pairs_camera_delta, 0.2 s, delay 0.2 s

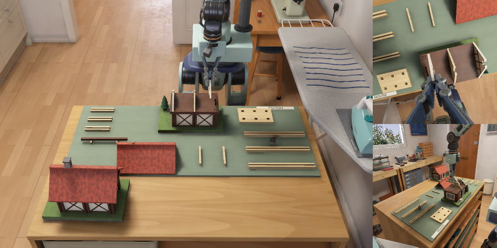R 89 -164 1490, -1 77 64, -100 1 -3, 4. Base. Camera 1069, 0 -75 -66

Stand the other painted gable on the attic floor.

position x=+26 y=+34 z=+29 rotation rx=+0.0 ry=+1.8 rz=+0.8 grip=-4 | base forward=+0 left=+0 turn_left=+0.0
